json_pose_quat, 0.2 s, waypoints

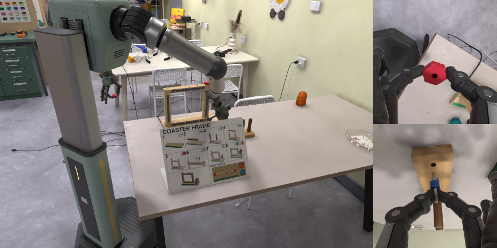R 570 -448 834, 38 -32 -87, 65 76 0, 0, tips 0 -5 145, 23 82 144, 0 5 146, -23 78 145. L 328 244 958, 19 -2 -98, 95 -24 19, 25, tips 0 23 144, 23 -78 145, 0 -21 146, -23 -78 145. Base. Camera -698 -935 1594, 74 46 -49, 53 -85 1
{"right": {"position": [0.570, -0.448, 0.834], "rotation": [0.242, 0.334, 0.907, -0.088], "gripper": 0.000, "thumb": [0.000, -0.005, 0.145], "index": [0.023, 0.082, 0.144], "middle": [0.000, 0.005, 0.146], "ring": [-0.023, 0.078, 0.145]}, "left": {"position": [0.328, 0.244, 0.958], "rotation": [0.066, 0.785, 0.612, 0.070], "gripper": 0.025, "thumb": [0.000, 0.023, 0.144], "index": [0.023, -0.078, 0.145], "middle": [0.000, -0.021, 0.146], "ring": [-0.023, -0.078, 0.145]}, "base": [0.000, 0.000, 0.000]}

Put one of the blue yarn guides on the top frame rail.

{"right": {"position": [0.571, -0.448, 0.834], "rotation": [0.243, 0.328, 0.909, -0.083], "thumb": [0.000, 0.003, 0.141], "index": [0.023, 0.081, 0.144], "middle": [0.000, -0.005, 0.141]}, "left": {"position": [0.343, 0.212, 0.983], "rotation": [0.067, 0.678, 0.730, 0.053], "gripper": 0.011, "thumb": [0.000, 0.015, 0.142], "middle": [0.000, -0.008, 0.142]}}
